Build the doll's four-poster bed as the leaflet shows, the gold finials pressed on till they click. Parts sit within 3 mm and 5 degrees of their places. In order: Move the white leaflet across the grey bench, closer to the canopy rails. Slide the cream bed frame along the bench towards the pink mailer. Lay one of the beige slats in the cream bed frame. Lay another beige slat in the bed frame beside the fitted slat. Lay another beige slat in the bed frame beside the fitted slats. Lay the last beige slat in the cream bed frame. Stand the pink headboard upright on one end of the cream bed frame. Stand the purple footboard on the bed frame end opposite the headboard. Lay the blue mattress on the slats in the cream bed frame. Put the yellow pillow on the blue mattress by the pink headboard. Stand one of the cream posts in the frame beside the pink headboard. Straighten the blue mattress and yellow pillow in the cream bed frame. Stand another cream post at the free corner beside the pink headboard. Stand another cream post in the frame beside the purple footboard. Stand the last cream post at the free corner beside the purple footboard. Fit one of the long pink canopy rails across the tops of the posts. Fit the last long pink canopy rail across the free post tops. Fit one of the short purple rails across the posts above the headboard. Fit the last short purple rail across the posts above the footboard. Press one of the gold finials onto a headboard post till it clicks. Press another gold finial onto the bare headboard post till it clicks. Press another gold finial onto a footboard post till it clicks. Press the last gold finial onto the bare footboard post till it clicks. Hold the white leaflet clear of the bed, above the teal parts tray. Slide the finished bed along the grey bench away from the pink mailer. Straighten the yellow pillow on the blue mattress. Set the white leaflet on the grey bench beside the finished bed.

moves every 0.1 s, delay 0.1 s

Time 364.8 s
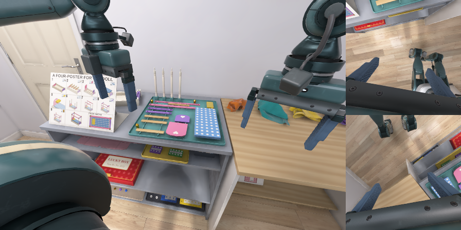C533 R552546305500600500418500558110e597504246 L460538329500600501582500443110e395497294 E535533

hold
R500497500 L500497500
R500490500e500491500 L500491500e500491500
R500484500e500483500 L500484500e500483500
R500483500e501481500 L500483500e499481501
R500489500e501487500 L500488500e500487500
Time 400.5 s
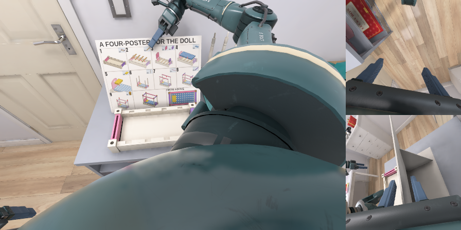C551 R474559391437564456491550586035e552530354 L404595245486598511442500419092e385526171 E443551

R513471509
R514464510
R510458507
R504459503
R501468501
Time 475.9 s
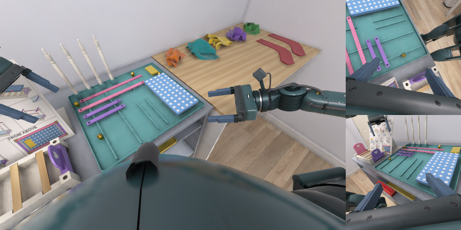C552 R526579326407533516517500599102e626533268 L405568317557582503506500400108e363528241 E491552

hold
hold
hold
E502499
E517499
E545497
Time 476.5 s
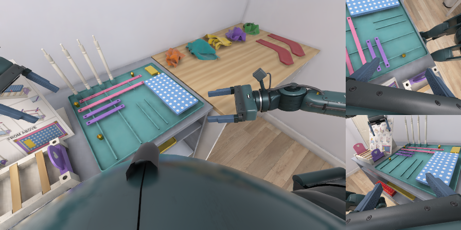C552 R526579326407533516517500599102e627533268 L405568317557582503506500400108e363528242 E491552

E580496
E610494
E630493
E637492
E628492
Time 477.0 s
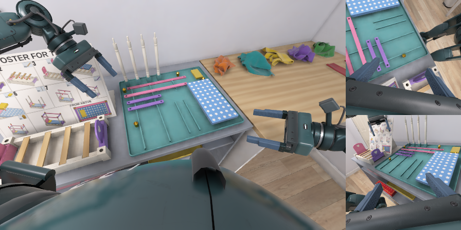C550 R567580300426533558562500579102e629534202 L457569350552582476458500409108e384528303 E519551

E605494
E571496
hold
hold
hold
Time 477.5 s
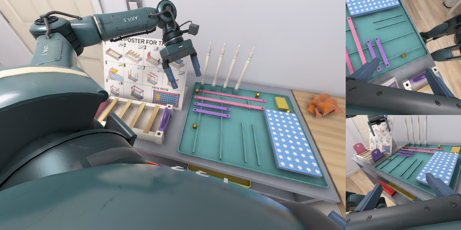C549 R590580262459533585590500544102e603534146 L513569355536582456422500437108e427529345 E545549

hold
hold
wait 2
R500498500 L500498500
R500496500499501503500 L500496500501503499500
R500496500491507519500 L500496500507515492500
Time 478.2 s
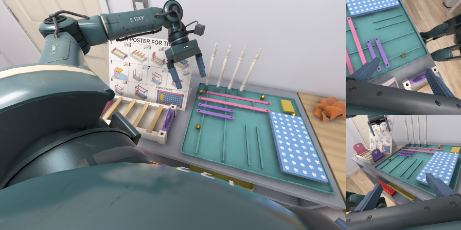C549 R591580261460533585591502542102e602534145 L514568355535582455421501439108e428529346 E546549

R500498500483514535500 L500498500512529484500
R500500500479518543500 L500500500515536480500
R500500500479519545500 L500500500516537479500
R500500500479518546500 L500500500516537479500
R501501500479517543500 L501501499515535481500
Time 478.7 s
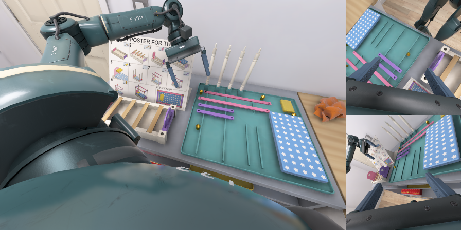C549 R591579261460533586573568508102e601534145 L514568354536582455407536493108e428530346 E546549

R503502504484513527500 L506502497510525488500
R507503508490509511496 L512505493506515495500
R511506512490508503500 L519508489506512499500
R515508516487509501500e506496508 L525511485507514499494e524496509
R517508519486511501500 L529512484507516499500
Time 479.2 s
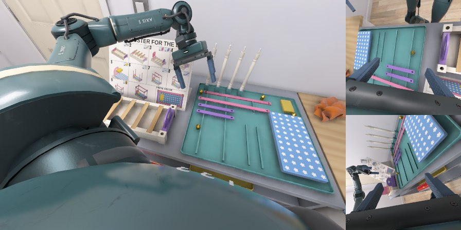C549 R594581265466542584545586475098e604533148 L521571351530584456419547534108e433531348 E546549

R518509520485512502495e516482527 L530512484508516499492e519498505
R518508519485512502500e516477530 L530513484508517499500
R518508518485512501497e514479531 L530513483508518500497
R518510518485512502500e512485531 L531513483508517500500
R519508518485512502497e511486532 L531512483508517499496
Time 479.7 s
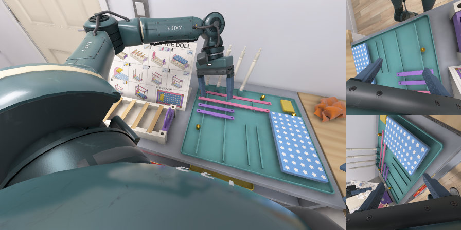C549 R603586275481563575534576445090e611526161 L537577342518590461435541564095e451530352 E546549

R518508518485512502500e510491533 L530512484508517499500
R517508518485512501497e509493535 L530512484508517499497
R516509517485512502500e507491538 L531513484508517499500
R516508517485512502500e504486540 L531513484508517499496
R516507517485512502500 L530513484508517499500
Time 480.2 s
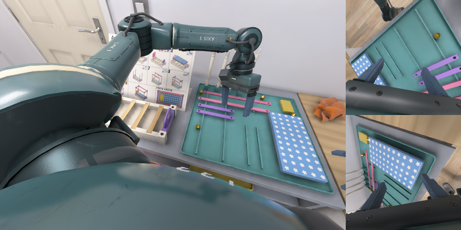C549 R612591284492581558517558420084e616521180 L553584333508595470460530587084e472530352 E546549

R516507517485512501495 L530512484508517498497
R516507516485512501500 L531512484508517498500
R516508516485511502497 L531512485508517499496
R516507516485511502500 L532512485508517499500
R515507516485511501497 L532512484508517499497
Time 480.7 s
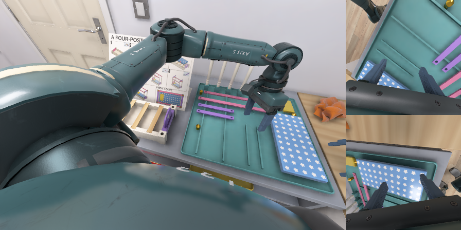C549 R622595294500595530495530405076e615516208 L572591324501599484494516599077e497532344 E546549

R514507516485512501500 L531512484508517499500
R515507516485512501500 L531513485508517499497
R515509516486511501500 L531514485507516498500
R512511514488509501497 L528515486507515498500
R508514509492506501500 L518517492505510499500
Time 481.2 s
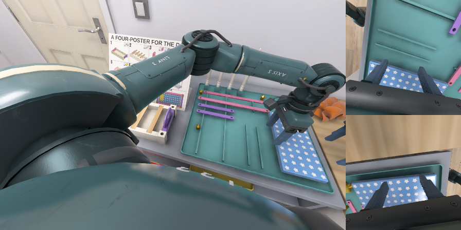C549 R629599302501600506477506403070e609521227 L587598317500600496522504598071e512533333 E546549

R504515504496504500500 L508517496
R502510501 L502511499
hold
R501500500
L500500500500501500500
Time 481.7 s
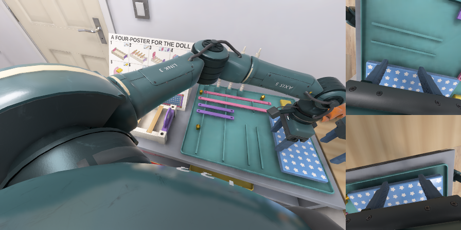C549 R631604303500600500472500404070e605527236 L590603315500600500528500596071e517537328 E546549

hold
L500500500500500500500
R500501500 L500501500
R501506501 L501506501
R502513501 L503513503
R501517501499500500500 L503517503500499500500
